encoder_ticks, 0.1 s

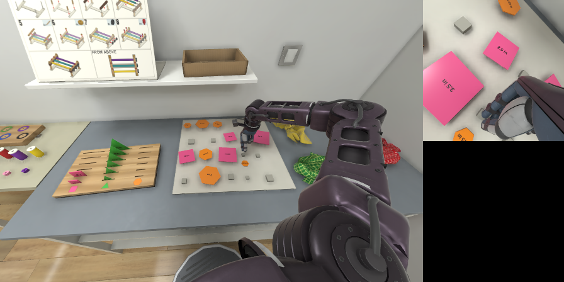R joints 96 72 -117 93 -91 67 -133, 420 -373 52, -50 25 -83, 75 -36 -56, 0, tips 13 31 105, 20 43 106, 5 42 106, -8 34 55, -18 33 50. Torso joints 635. Base. Head -28 47. Camera 121 -41 556, 60 -32 -73, -47 -88 0
3143,2866,722,3102,1010,2813,534,0,13,31,105,20,43,106,5,42,106,-8,34,55,-18,33,50,635,0,0,2048,1729,2582

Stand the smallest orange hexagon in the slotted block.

3142,2865,721,3102,1010,2812,534,0,12,29,106,21,50,107,5,39,102,-8,34,56,-18,33,50,635,0,0,2048,1728,2582
